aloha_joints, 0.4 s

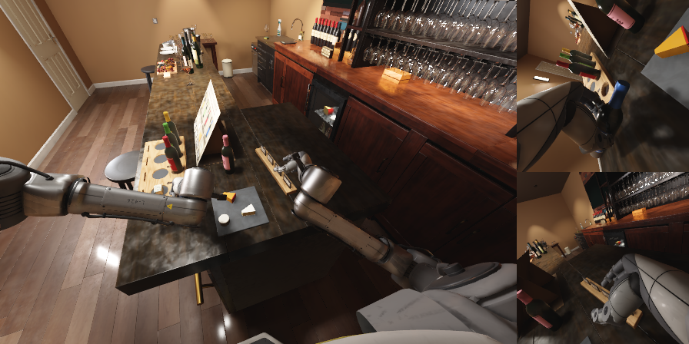R joints 9 38 -26 131 -9 -75 120, 604 -272 172, 68 46 -57, 57 -82 0, 30, tips 13 19 134, 16 83 135, 7 47 80, -11 43 71. L joints 80 34 -100 115 41 -100 96, 598 106 90, -1 50 -86, -100 -3 0, 40, tips 14 -22 134, 27 -79 135, 6 -78 135, -11 -44 63. Torso joints 931. Base. Head -18 44. Camera 134 -27 634, 68 -23 -69, -31 -95 0
[1.395, 0.601, -1.753, 2.006, 0.720, -1.754, 1.676, 0.39, 0.014, -0.022, 0.134, 0.027, -0.079, 0.135, 0.006, -0.078, 0.135, -0.011, -0.044, 0.063, 0.153, 0.668, -0.456, 2.288, -0.153, -1.316, 2.095, 0.29, 0.013, 0.019, 0.134, 0.016, 0.083, 0.135, 0.007, 0.047, 0.080, -0.011, 0.043, 0.071, 0.931, 0.000, 0.000, 0.000, -0.320, 0.763]

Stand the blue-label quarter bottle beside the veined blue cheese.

[1.399, 0.599, -1.751, 2.005, 0.726, -1.759, 1.674, 0.24, 0.017, -0.060, 0.121, 0.024, -0.059, 0.130, 0.006, -0.060, 0.129, -0.011, -0.046, 0.060, 0.153, 0.668, -0.456, 2.289, -0.154, -1.316, 2.095, 0.29, 0.013, 0.018, 0.134, 0.016, 0.083, 0.135, 0.007, 0.047, 0.080, -0.011, 0.043, 0.071, 0.931, 0.000, 0.000, 0.000, -0.319, 0.763]
